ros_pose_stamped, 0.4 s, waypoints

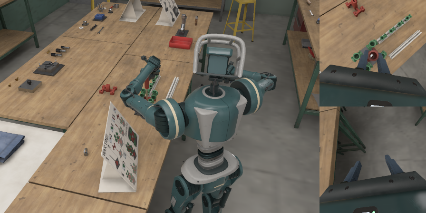R 590 -520 126, 54 -33 -77, -53 -85 -1, 70. L 654 55 253, 53 0 -85, -1 -100 -1, 26. Base. Camera -886 711 1283, 72 -35 -60, -43 -90 1
right_pose: {position: {x: 0.5902, y: -0.5198, z: 0.1257}, orientation: {x: 0.905, y: -0.263, z: 0.324, w: 0.087}}
right_gripper: {position: 0.0700}
left_pose: {position: {x: 0.6536, y: 0.0553, z: 0.2531}, orientation: {x: -0.961, y: 0.004, z: -0.278, w: 0.002}}
left_gripper: {position: 0.0264}
base: {forward: 0.0000, left: 0.0000, turn_left: 0.000}

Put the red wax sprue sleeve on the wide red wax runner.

right_pose: {position: {x: 0.5906, y: -0.5196, z: 0.1258}, orientation: {x: 0.905, y: -0.263, z: 0.324, w: 0.087}}
right_gripper: {position: 0.0707}
left_pose: {position: {x: 0.6535, y: 0.0563, z: 0.1775}, orientation: {x: -0.961, y: -0.003, z: -0.278, w: 0.000}}
left_gripper: {position: 0.0000}
base: {forward: -0.0001, left: 0.0001, turn_left: 0.000}
